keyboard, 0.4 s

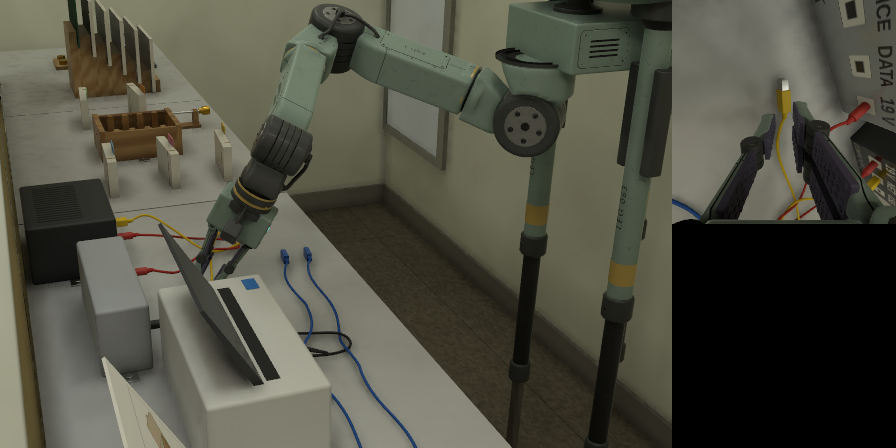R -187 613 1223, -47 88 7, -87 -47 14, 17. Base. Camera 666, 0 39 92, 100 -1 0

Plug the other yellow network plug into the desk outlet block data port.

> a4 f10 w1 q3
